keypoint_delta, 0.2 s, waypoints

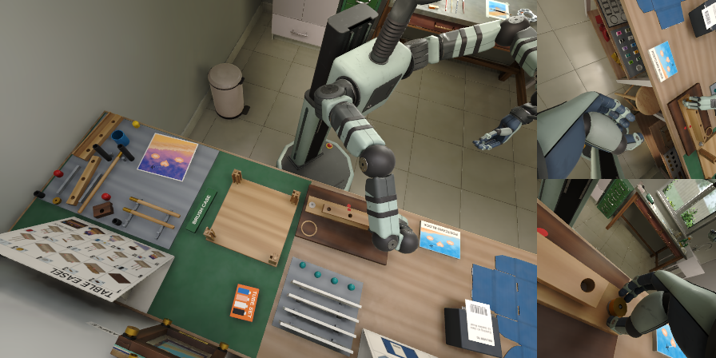R 468 917 236, 0 100 0, 56 -1 83, 33, tips 12 17 104, 20 62 105, 6 62 105, -8 34 55. L 752 718 478, -93 28 -26, -34 -91 24, 20, tips 12 -23 105, 18 -55 105, 3 -55 105, -10 -56 102. Base. Camera 962, 3 91 42, 100 -3 0

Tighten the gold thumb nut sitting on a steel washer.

R499501499519499500479499502t500505500i500495500m500495500r500500500 L500500500502504499499496502t500500500i500500500m500501500r500500500 B500500500
